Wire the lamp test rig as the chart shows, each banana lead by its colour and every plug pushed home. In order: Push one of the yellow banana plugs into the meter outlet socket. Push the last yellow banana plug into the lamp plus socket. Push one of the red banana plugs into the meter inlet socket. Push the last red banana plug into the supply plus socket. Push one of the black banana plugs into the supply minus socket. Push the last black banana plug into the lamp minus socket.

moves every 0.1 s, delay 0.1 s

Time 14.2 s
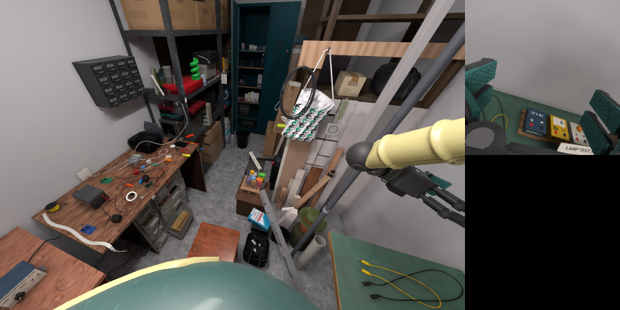C539 R640589309584526452457479412112e602488252 E552539

E390512
E366515
E349517
E340518
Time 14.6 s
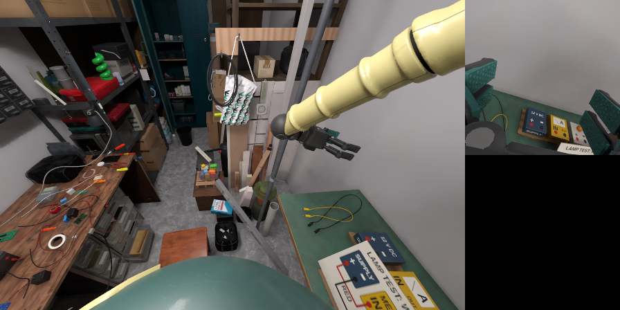C542 R587588365596526496502479402112e580487297 E525542

E341517
E350516
E367514
E391512
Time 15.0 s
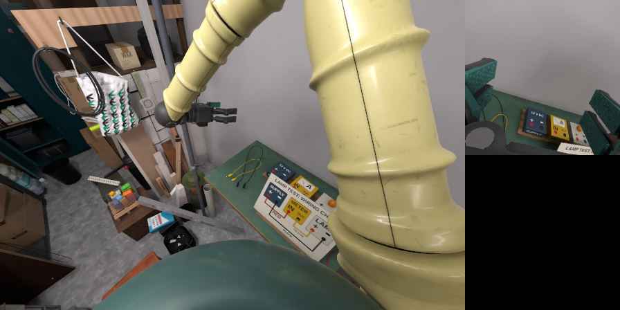C547 R470586389573526563568479430112e511485334 E482547

E423509
E455505
hold
hold
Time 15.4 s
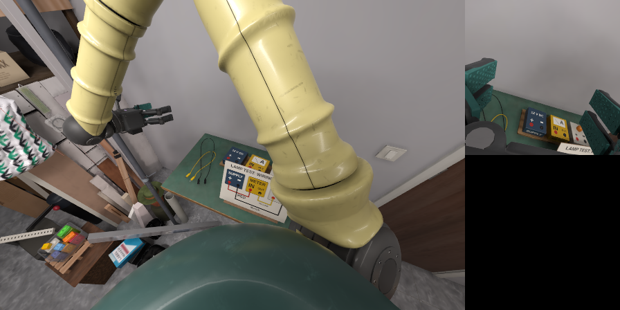C548 R430585376555526580584479449112e484485334 E467549

hold
hold
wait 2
R500505501498499503500e500495494
R499512502496498508491e502492491
